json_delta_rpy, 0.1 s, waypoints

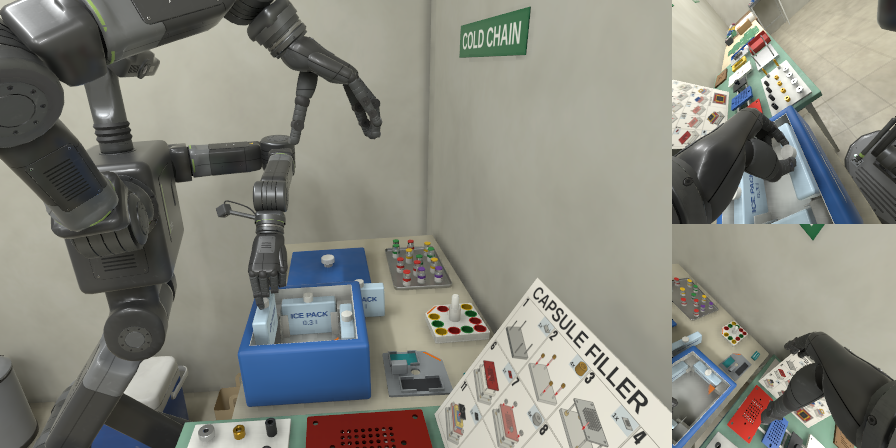R 378 -302 529, 0 0 -100, 100 0 0, 96, tips 15 -12 123, 21 106 124, 4 106 125, -13 107 122, -28 104 102. L 239 -148 174, -7 1 -100, 22 98 -1, 10, tips 15 -28 124, 15 -61 125, 7 -46 62, -10 -43 56, -22 -41 51. Base. Camera 235 -920 628, 20 91 -36, 97 -24 -6

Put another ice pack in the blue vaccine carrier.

{"right": {"position": {"x": -0.1, "y": -0.5, "z": -0.1}, "rotation": {"roll": 0.2, "pitch": 0.0, "yaw": 0.0}, "thumb": {"thumb_x": -0.1, "thumb_y": 0.0, "thumb_z": 0.0}}, "left": {"position": {"x": 0.9, "y": -1.4, "z": -31.0}, "grip": 0.00, "thumb": {"thumb_x": 2.5, "thumb_y": -15.8, "thumb_z": -4.2}, "index": {"index_x": 2.0, "index_y": 14.2, "index_z": -4.9}, "middle": {"middle_x": 0.0, "middle_y": 0.0, "middle_z": -0.1}, "ring": {"ring_x": -0.1, "ring_y": -0.3, "ring_z": -0.3}, "little": {"little_x": 0.8, "little_y": 1.0, "little_z": 1.2}}, "base": {"forward": 0.0, "left": -0.1, "turn_left": 0.0}}
